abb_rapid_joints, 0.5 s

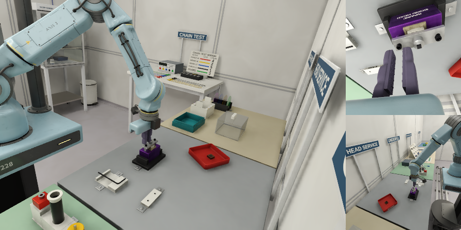R joints -63 46 -33 111 33 41 -5, 431 305 106, 0 0 -100, 6 100 0, 12. Torso joints 576. Camera 824 -240 498, -44 81 -39, 85 51 10
MoveAbsJ [-63.2,46.1,-33.0,111.4,32.7,40.7,-5.4], vmax, fine, tool0;
g_MoveTo 12.2;
Set_torso [576.4];

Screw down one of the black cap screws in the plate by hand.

MoveAbsJ [-50.5,41.7,-14.8,112.9,13.1,32.1,-48.3], vmax, fine, tool0;
